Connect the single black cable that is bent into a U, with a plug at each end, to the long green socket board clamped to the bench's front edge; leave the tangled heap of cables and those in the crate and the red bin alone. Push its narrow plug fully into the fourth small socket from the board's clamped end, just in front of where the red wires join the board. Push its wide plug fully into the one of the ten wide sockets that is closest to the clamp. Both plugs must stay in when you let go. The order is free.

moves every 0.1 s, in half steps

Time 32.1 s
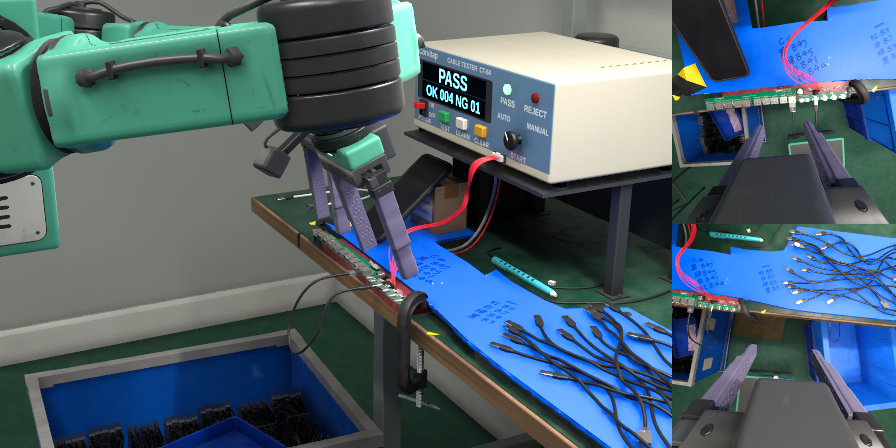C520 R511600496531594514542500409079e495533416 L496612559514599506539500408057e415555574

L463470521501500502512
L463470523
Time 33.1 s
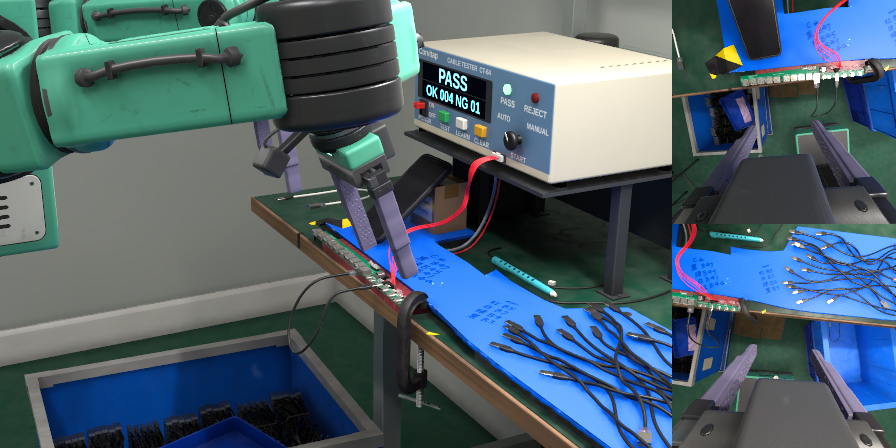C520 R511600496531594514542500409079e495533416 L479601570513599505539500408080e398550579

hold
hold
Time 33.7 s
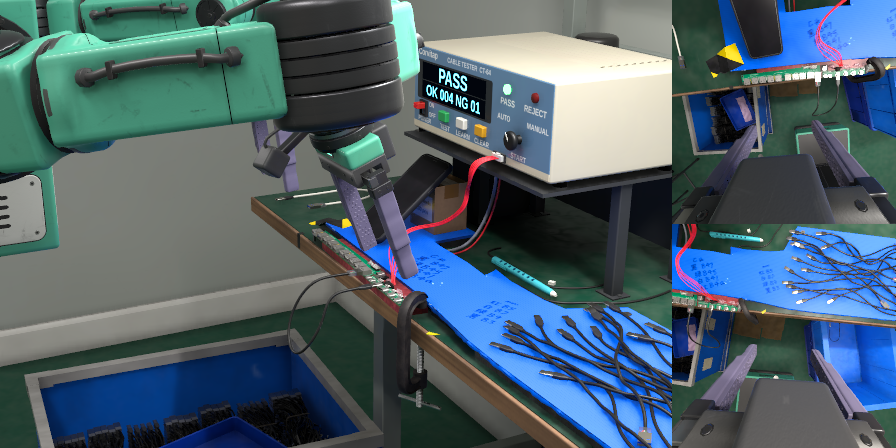C520 R511600496531594514542500409079e495533416 L479601570513599505539500408080e398550579

hold
hold
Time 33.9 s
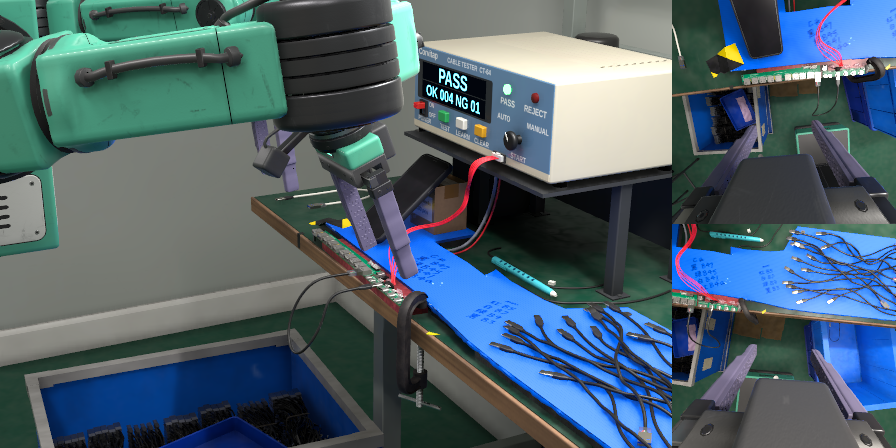C520 R511600496531594514542500409079e495533416 L479601570513599505539500408080e398550579

done
